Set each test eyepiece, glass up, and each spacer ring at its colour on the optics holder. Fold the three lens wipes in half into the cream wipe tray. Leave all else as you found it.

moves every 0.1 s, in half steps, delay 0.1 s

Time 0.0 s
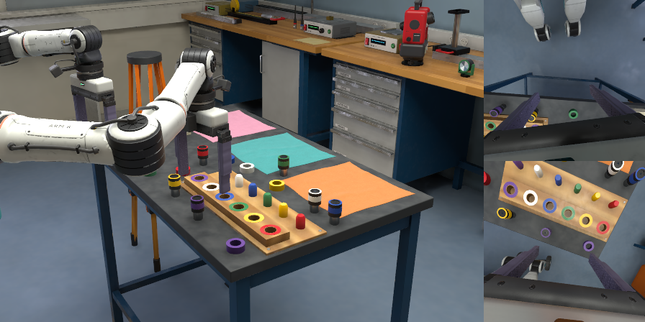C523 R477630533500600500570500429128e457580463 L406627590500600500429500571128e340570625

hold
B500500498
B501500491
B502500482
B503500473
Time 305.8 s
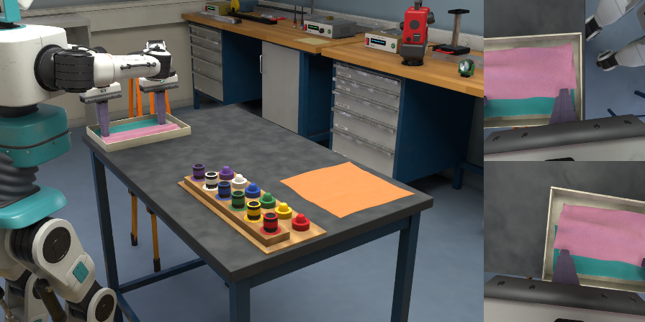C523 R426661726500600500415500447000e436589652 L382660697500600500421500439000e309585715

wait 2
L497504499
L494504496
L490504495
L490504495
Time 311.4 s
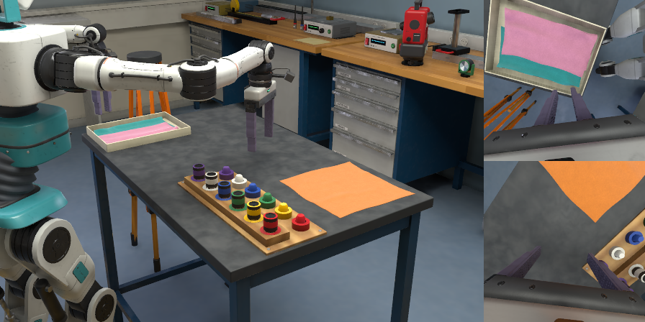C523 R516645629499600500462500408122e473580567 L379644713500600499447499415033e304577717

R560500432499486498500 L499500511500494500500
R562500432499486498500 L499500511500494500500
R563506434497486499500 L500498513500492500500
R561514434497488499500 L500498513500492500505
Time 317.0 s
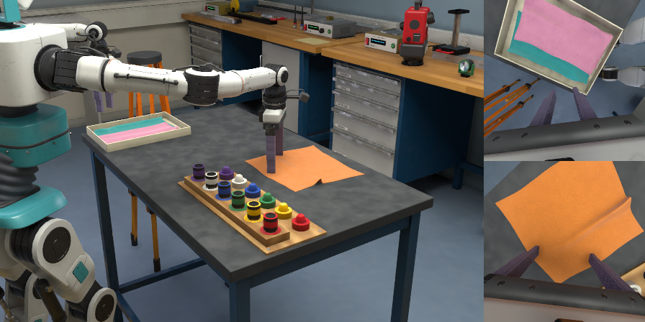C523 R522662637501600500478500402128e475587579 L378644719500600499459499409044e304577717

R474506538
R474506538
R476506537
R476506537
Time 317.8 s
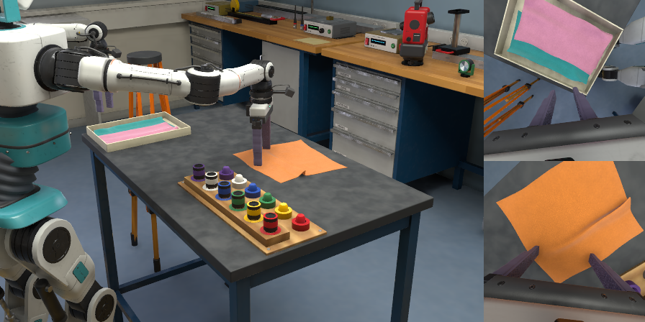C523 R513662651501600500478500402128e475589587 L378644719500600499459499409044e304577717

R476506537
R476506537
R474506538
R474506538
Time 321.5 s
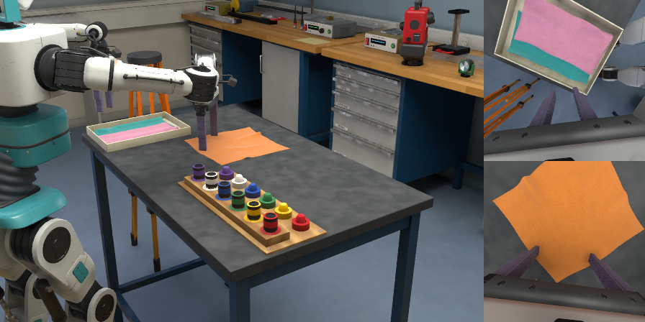C523 R469662681500600500478500402128e471593606 L379644719500600499459499409044e304577717

R465508477
R466508479
R467508477
R467508477
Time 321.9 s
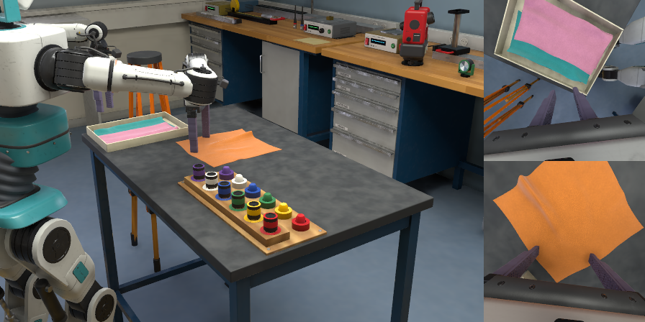C523 R463662677500600500478500402127e472593602 L379644719500600499459499409044e304577717

R467508477
R467508477
R467508477
R465508477
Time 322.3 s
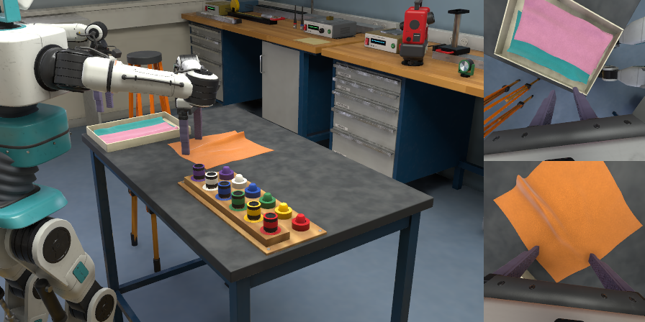C523 R456662672500600500478500402128e473594599 L379644719500600499459499409044e304577717

R465506477
R467506477
R470506478
R468508479
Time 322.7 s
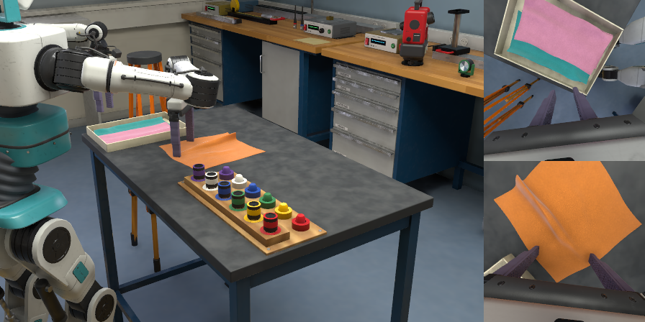C523 R450662668500600500478500402128e473594596 L379644719500600499459499409044e304577717

R467508477
R467508475
R467506477
R467506477
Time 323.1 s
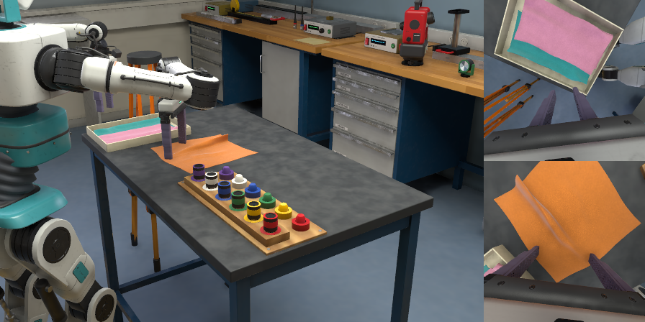C523 R444662664500600500478500402128e473594595 L379644719500600499459499409044e304577717

R467506477
R469508476
R469506476
R469506476
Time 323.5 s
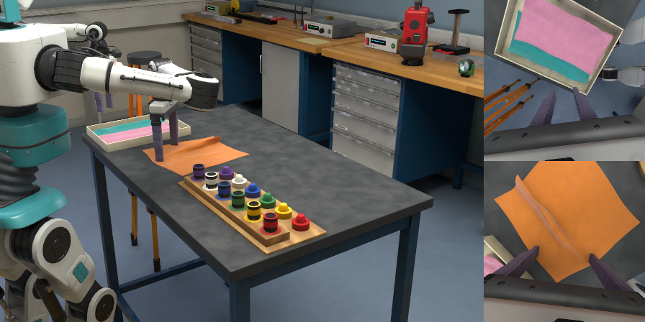C523 R438662659500600500478500402128e473595593 L379644719500600499459499409044e304577717

R470506478
R472506479
R478506484
R486506488
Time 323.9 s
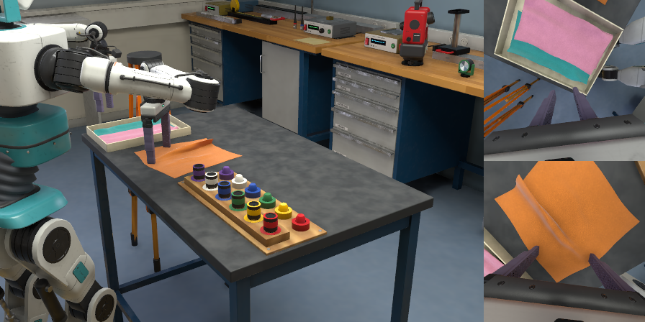C523 R433662656500600500478500402128e473595592 L379644719500600499459499409044e304577717

hold
hold
R497498497
R497490497
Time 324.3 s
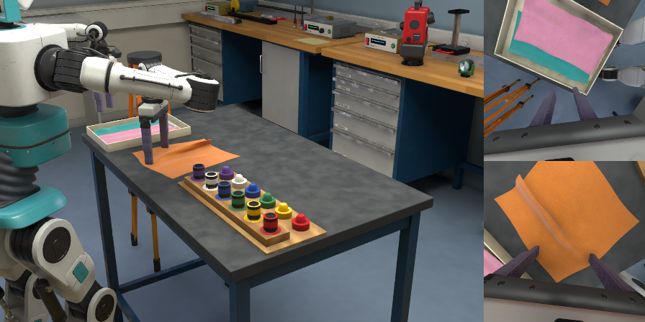C523 R432662655499600500478500402128e473595592 L379644719500600499459499409044e304577717

R500476500 L502500499
R501464502
R502456499500502500500 L502500499500502500500
R506450498500504500495 L504500499
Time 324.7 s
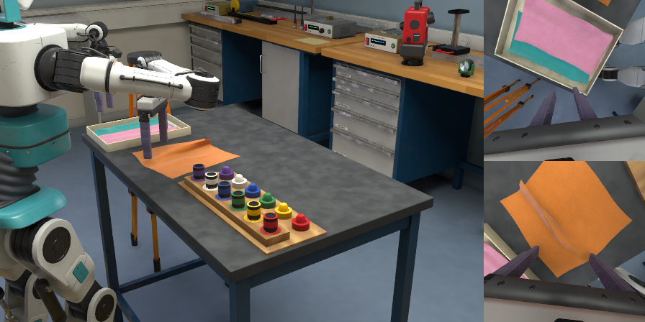C523 R432655655499600500477500403128e474593592 L379644719500600499458499409044e304577717

R515452493500512500500
R527460485500520500480 L501500497
R538476480500524500500 L503500497500502500500
R545488475498524501478
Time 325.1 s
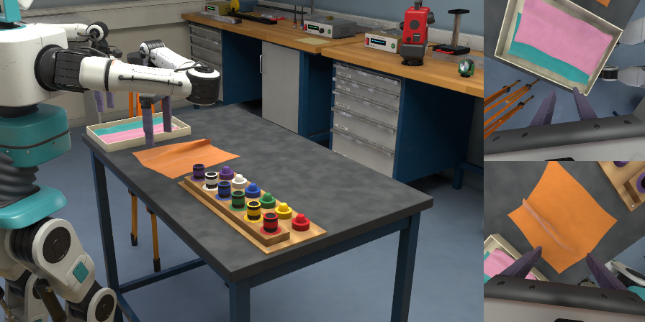C523 R437646652499600501465501406108e475588587 L380644719500600499457499410044e305577717

R546496475498522501500 L504500499
R546500475500522500485
R546500475499524498500 L504500499500502500500
R549500476499524498484
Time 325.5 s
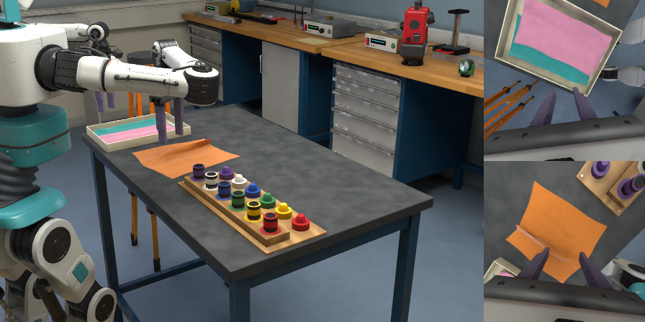C523 R447646646499600500449500414076e475586576 L380644718500600499457499410044e305577717

R549500476500522500500 L504500499
R548500474500522500485
R546500475500522500500 L503500497500502500500
R546500475500522500500
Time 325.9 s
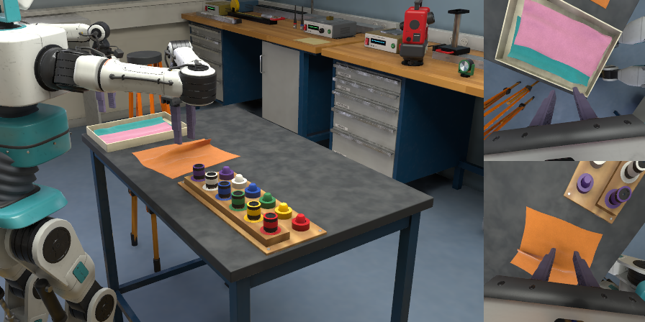C523 R458646641499600501434500424045e473583567 L381644718500600499456499410044e306577716

R541500478500520500500 L502500499
R534500483499518498500 L502500499
R525502488499512498500
R518502490500508500497
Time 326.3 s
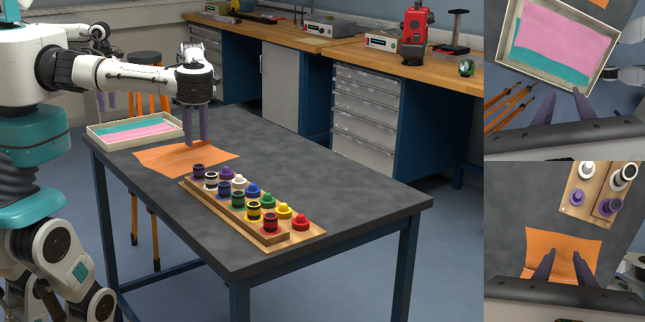C523 R465646637500600501426500433045e472581562 L381644718500600499455499410044e306577716

R510500493500504500497
hold
R501500502500500500497
hold
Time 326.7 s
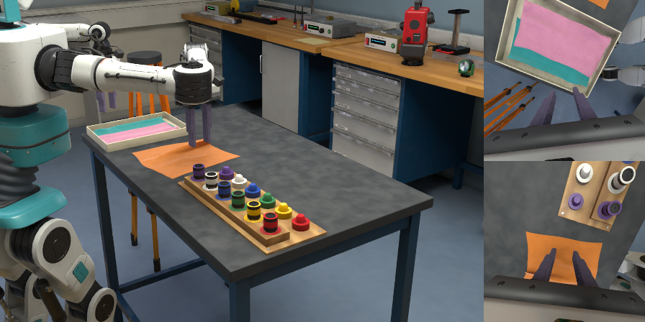C523 R467646636499600501424500435042e472580561 L381644718500600499455499410044e306577716

R498500501
hold
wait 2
R501500502
R499500504 L502500499500502500500 B500500497
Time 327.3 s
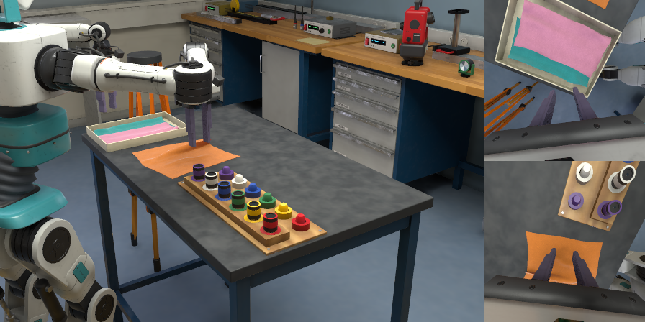C523 R467646636499600501424500435042e472580561 L381644718500600499455499410044e306577716

R499500504 L506500498 B500500494
R500500506500498500500 L510500497500502500500 B500500491
R497500509 L510500497500502500500 B500500489
R496500514500496500500 L509502495500502500500 B500500487
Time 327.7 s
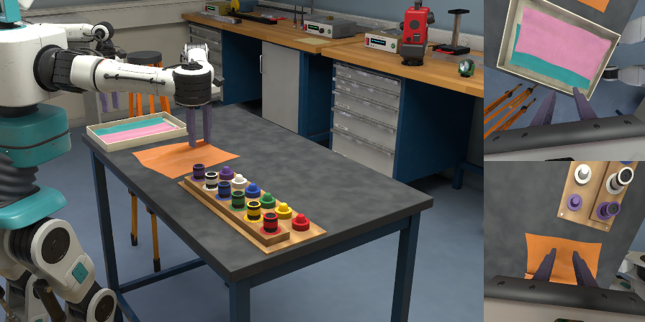C523 R468646635499600501423500436042e471581560 L385644717500600499452499412044e309577717

R495500518500496500500 L509502495500502500500 B500500484
R495500523500496500500 L509500495500502500500 B500500482
R494500527500494500500 L510500497500502500500 B500500480
R493500530500492500500 L508500498 B500500479
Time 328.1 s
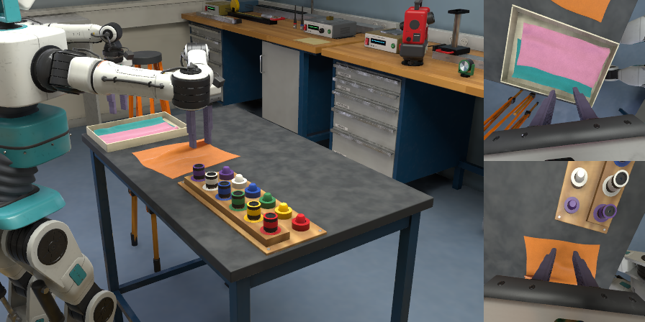C523 R468646633499600501422500438042e470583557 L394644713500600499446499416044e319577717

R491500532500492500500 L505500496500502500500 B500500478
R493500536500492500500 B500500478
R491500538500492500500e511502541 L502500499 B500500478
R491500538500492500500e510506537 B500500478
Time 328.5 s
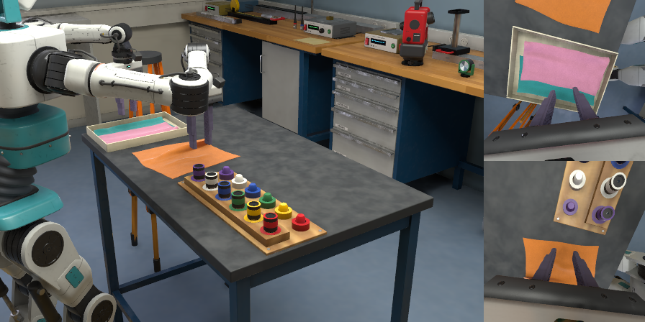C523 R469646631499600500422500438042e470585557 L401644709499600499440499420044e326577718

R491500538500492500500e509508541 B500500479
R491502537500492500500 B500500480
R491500537500492500500 L498500501 B500500481
R492500534500492500500 L496500501 B500500482
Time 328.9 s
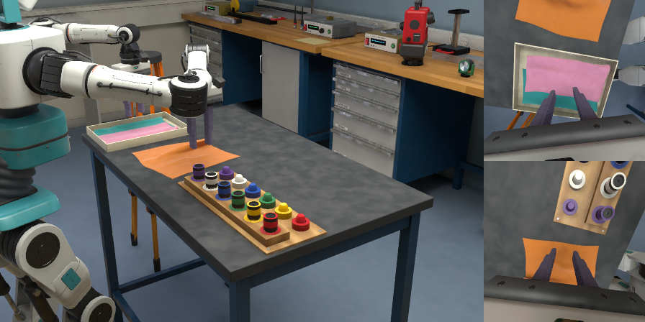C523 R468646632499600500422499438042e469587557 L409644704499600499435499424044e335577719

R493500532501492497500 L495500504500498500500 B500500485
R493500530502494499500 L493500504 B500500487
R492500528500494500500 L494500506500498500500 B500500490
R495500523 L494500506 B500500492
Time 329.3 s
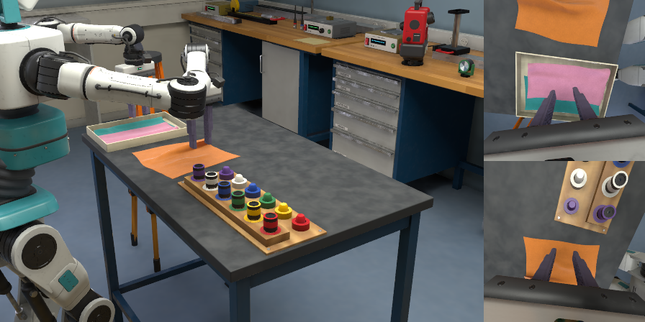C523 R468646633499600500422500437042e468588558 L411644702499600499432499426044e339577719

R495500518500496500500 L492500507500498500500 B500500495
R497500516500496500500 L491500505500496500500
R496500514500496500500 L491500505
R497500511 L495500504 B500500498
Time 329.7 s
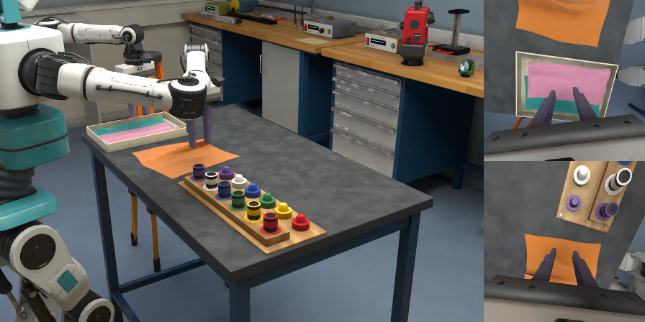C523 R467646635499600500424499436042e468589561 L410644703499600499433499426044e338577720

R499500509 B500500496
R500500506500498500500 L503500497 B500500494
R498500507 L505500496 B500500492
R497500509500498500500 L505500496500502500500 B500500491
